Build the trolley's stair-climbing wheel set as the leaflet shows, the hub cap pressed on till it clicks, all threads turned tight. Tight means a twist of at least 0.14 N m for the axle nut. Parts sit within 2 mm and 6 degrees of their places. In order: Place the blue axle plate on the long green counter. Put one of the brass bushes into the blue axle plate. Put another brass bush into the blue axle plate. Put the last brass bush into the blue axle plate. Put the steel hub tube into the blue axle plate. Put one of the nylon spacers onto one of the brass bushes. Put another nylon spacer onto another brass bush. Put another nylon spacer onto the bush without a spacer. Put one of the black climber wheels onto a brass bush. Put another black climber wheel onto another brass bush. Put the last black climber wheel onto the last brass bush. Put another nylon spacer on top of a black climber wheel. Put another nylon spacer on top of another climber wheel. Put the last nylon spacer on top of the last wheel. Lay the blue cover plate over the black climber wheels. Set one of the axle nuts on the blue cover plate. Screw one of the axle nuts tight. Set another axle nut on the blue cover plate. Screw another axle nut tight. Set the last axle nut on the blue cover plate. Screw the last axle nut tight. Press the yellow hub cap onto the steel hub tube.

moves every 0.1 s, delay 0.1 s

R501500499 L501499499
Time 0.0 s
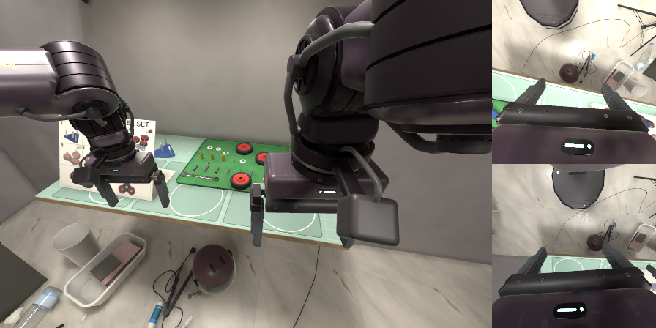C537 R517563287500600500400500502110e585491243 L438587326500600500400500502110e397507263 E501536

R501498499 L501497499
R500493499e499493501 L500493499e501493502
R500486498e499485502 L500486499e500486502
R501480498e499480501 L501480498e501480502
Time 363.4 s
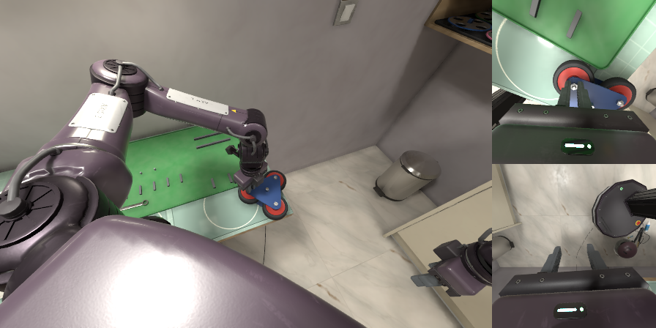C555 R600630262499600500409500458050e622540194 L502659334500600500580500560012e436558335 E530554

L499500500500557500500
L499500500500556500500e506488502
L499500500500556500500
L499500500500557500500
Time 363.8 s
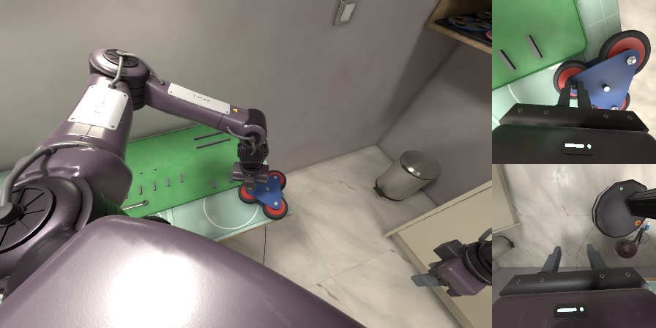C555 R600629262499600500409500458050e622539194 L502659334500600500597500477012e438553336 E530554

L499500500500557500500
L499500500500556500500
L499500500500556500500e503498501
Re500498503 L499500500500557500500
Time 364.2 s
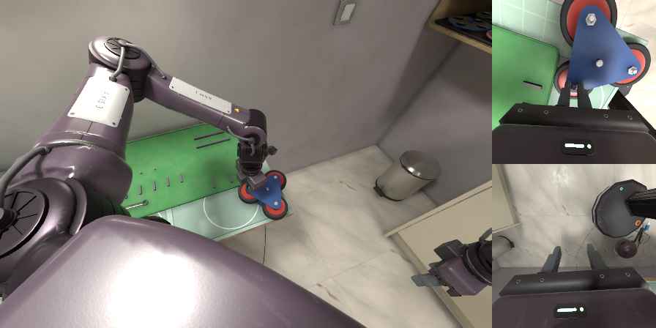C555 R600629262499600500409500458050e622539194 L502659334500600500545500411012e440549336 E530554

L499500500500557500500e503500500
Re500502501 L499500499500557500500
L499500499500556500500e501502501
Re501497502 L499500499500556500500
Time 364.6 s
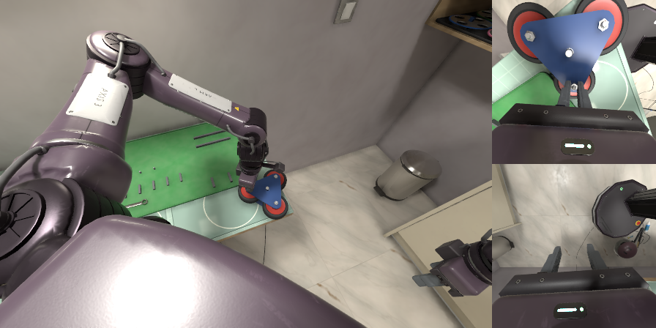C555 R600628261499600500409500458050e622539194 L502658334500600500460500408012e440547336 E530554

L499500499500553500510
L499500499500533500509
L499500500500511500500
hold
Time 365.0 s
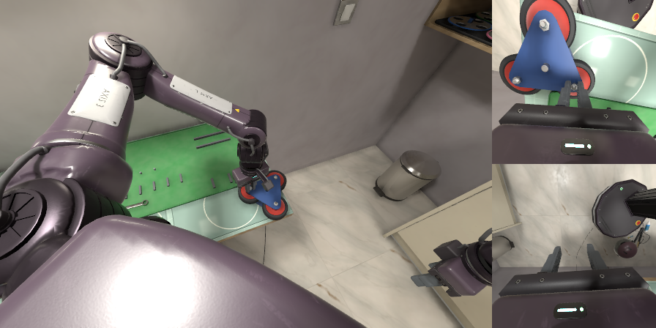C555 R600629262499600501409500458050e622539194 L502659334500600500410500456012e440548336 E530554

hold
L499500499
L499500499500496500500
L499500499500476500500
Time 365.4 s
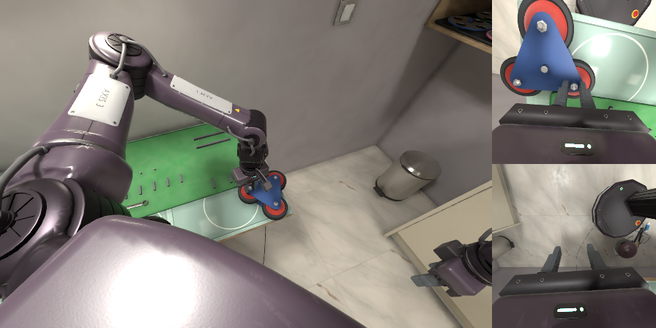C555 R600629261499600500409500458050e622539194 L502659334500600500409500458021e440548336 E530554

L499500499500454500500
L498500500500445500500e496510500
L498500500500444500500
L499500500500444500500
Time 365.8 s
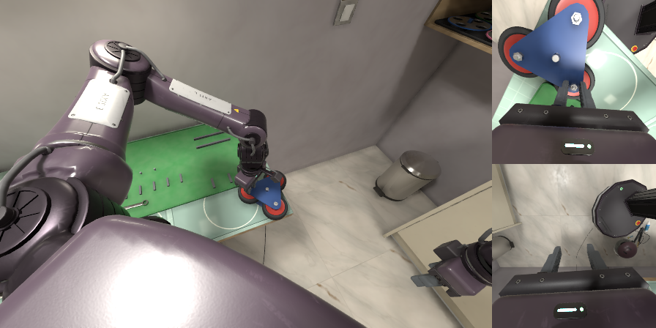C555 R600630262499600501409500458050e622540194 L502659334500600500448500415021e439551336 E530554

L499500500500443500500
L498500499500443500500e496509499
L498500499501444500500
L499500499501444500500
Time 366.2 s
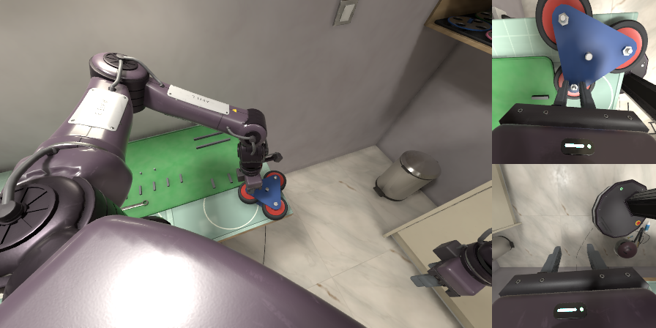C555 R600630261499600500409500458050e622540194 L502659334500600500532500405021e436556335 E530554

L500500500500443499500e499508499
L500500500500443500500
L500500500500444500500
L499500499500444500500
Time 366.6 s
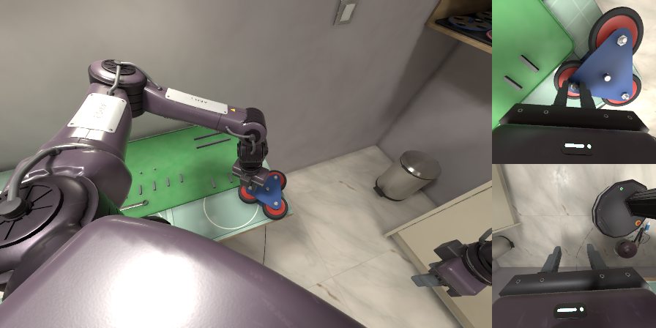C555 R600629262499600500409500458050e622539194 L502659334500600500593500463021e435559334 E530554

L499500499500443500500e499506499
L499500499500443500500
L499500500501444500500
L499500500500444500500
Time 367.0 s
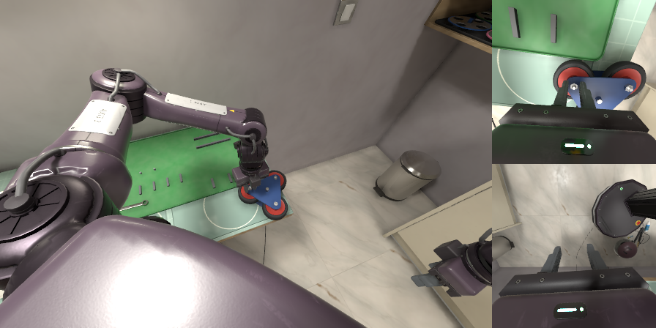C555 R600629262499600501409500458050e622539194 L502659334500600500588500548021e433563334 E530554

L500500499500444500500
L499500499500443500500e503498501
L499500499500443500500
L500500500500444500500e501502500
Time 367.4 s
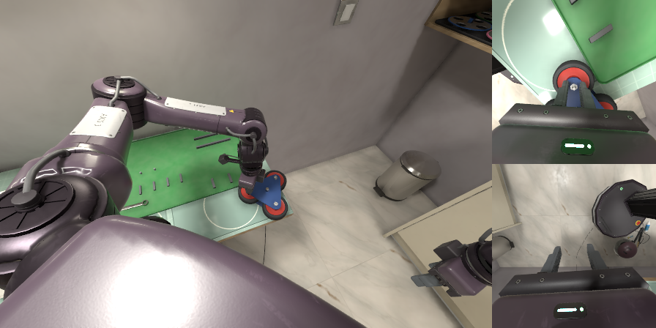C555 R600629261499600500409500458050e622539194 L502659333500600500520500598021e433565333 E530554

L499500499500444500500e501501500
L499501500500443500500e502498501
L499500499500447500479
L498500499500468500500
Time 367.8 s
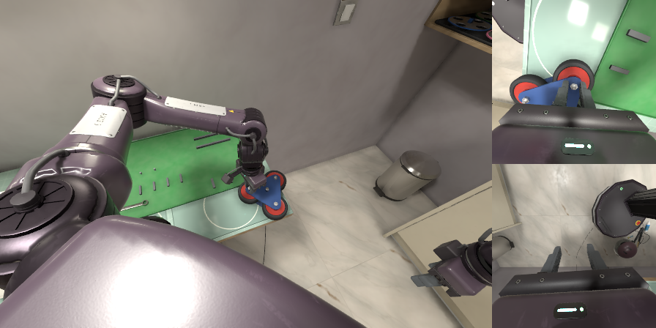C555 R600630262499600500409500458050e622539194 L502659334500600500438500578021e433565333 E530554

L499501500500489500500
L499500500
hold
hold
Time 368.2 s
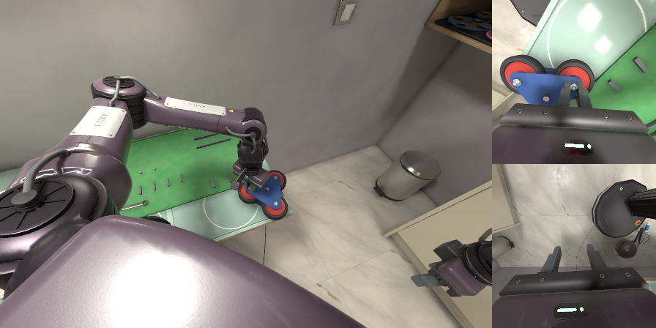C555 R600629262499600500409500458050e622539194 L502659334500600500418500557012e433566333 E530554

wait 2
L499500499500524500500
L499500499500548500500e504493502
L499500499500555500500
L499500499500555500500
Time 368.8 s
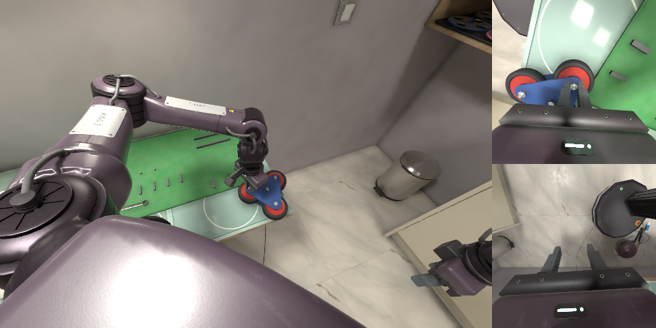C555 R600630262499600500409500458050e622539194 L502659334500600500444500583012e433564333 E530554

L499500499500555500500e505491503
L499500499500555500500
L499500499500556500500
L499500499500556500500
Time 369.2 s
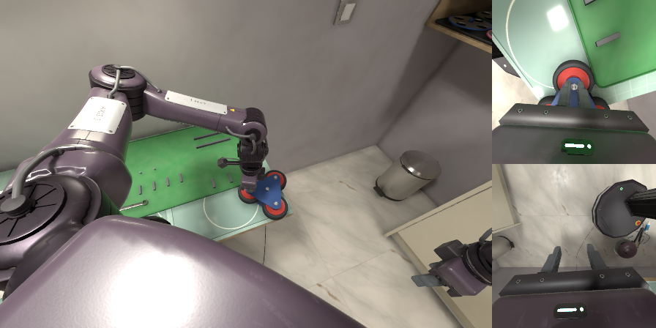C555 R600629261499600500409500458050e622539194 L502659334500600500525500597012e434560334 E530554

L499501499500555500500e506491502
L499501499500555500500
L499501499500555500500
L499501499500555500500
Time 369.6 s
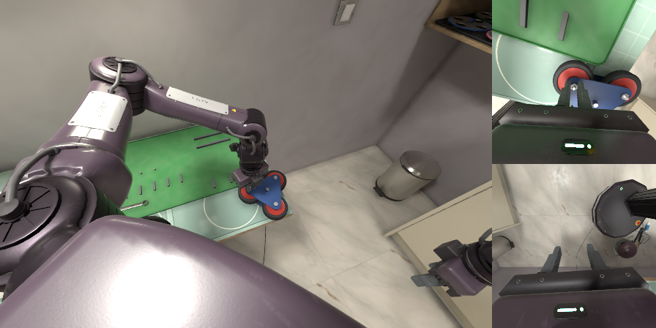C555 R600629262499600501409500458050e622539194 L502659334500600500589500545012e436557335 E530554

L499501499500556500500e507490502
L499501499500556500500
L499501499500555500500
L499501499500555500500
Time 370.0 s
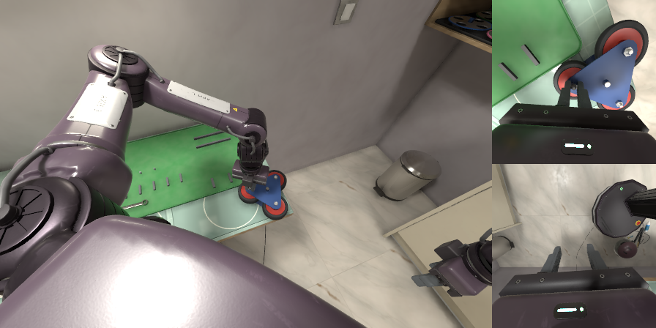C555 R600629262499600500409500458050e622539194 L502658334500600500592500462012e438552335 E530554

L499501499500556500500e508490501
Re500497504 L499501499500556500500
L499501499500555500500e503498501
L499501499500553500500
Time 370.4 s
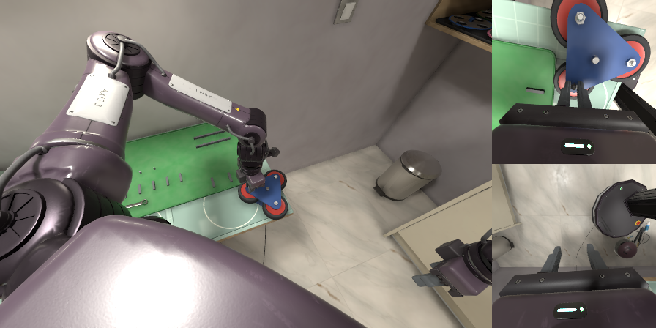C555 R600629261499600500409500458050e622539194 L502658334500600500532500405012e440547336 E530554

L499501499500544500500e501504500
L499501499500534500500
L499501499500527500500e500504500
Re501496502 L499501499500523500500
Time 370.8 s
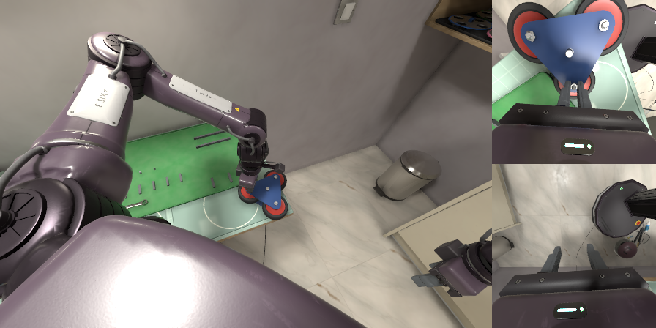C555 R600629261499600500409500458050e622539194 L502658334500600500466500406012e440548336 E530554

L499501500500520500500
L499501500500517500500
L499501500500516500500e499506500
L499501499500515500500
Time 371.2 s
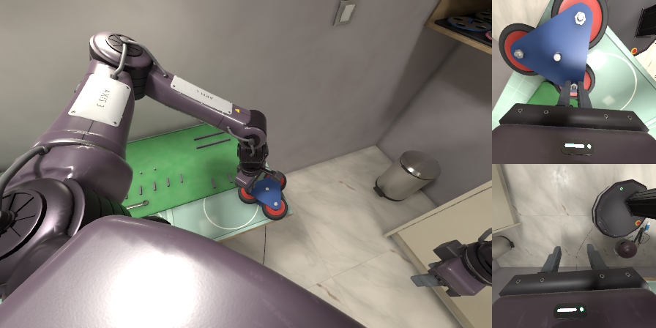C555 R600630262499600501409500458050e622540194 L502659334500600500439500420012e441548336 E530554

L499501499500513500500e499506501
Re500496504 L499501499500512500500
L498501499500511500500e501501500
L498501499500510500500
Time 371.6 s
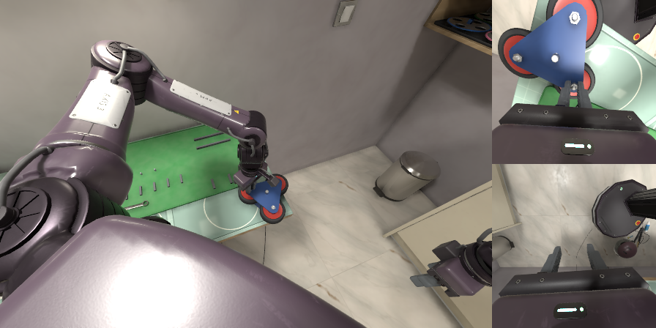C555 R600630262499600500409500458050e622539194 L502660334500600500425500434012e439551335 E530554

L499501499500509500500
L499501499500509500500
L499501500500509500500
L499501500500508500500
